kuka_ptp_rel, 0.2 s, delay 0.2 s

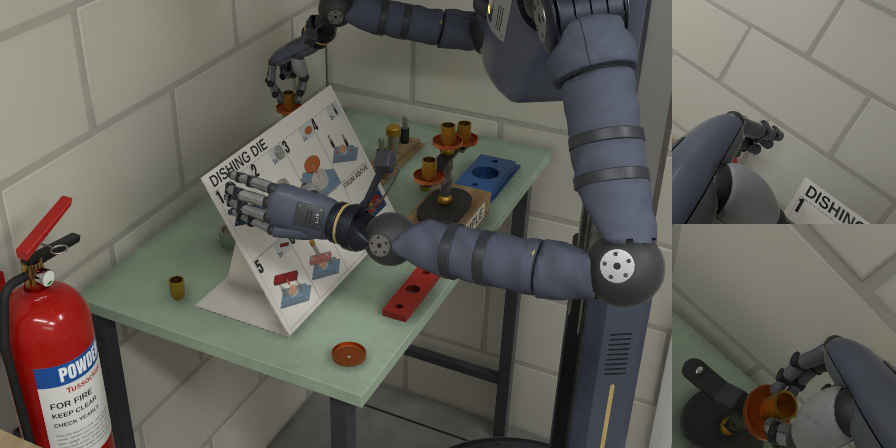R joints -12 36 18 105 27 -66 19, 442 -490 173, 0 1 -100, 92 -39 0, 20, tips 14 29 124, 23 63 125, 7 64 125, -9 40 61, -21 40 55. L joints -9 42 -23 113 19 7 82, 476 132 303, 36 -91 -18, -90 -29 -32, 96, tips 15 12 123, 21 -106 124, 4 -106 125, -13 -107 122, -28 -104 102. Torso joints 943. Base. Camera 447 1399 989, -4 -86 -51, -100 6 -2

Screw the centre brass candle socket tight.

R: PTP_REL {A1 7.20, A2 -6.62, A3 -1.46, A4 -3.13, A5 -15.94, A6 -11.26, A7 15.05}
R: GRIP(5.1)
R: SET_ring({ring_x 0.2, ring_y 0.4, ring_z -1.3})
R: SET_little({little_x -0.2, little_y 0.2, little_z -1.3})
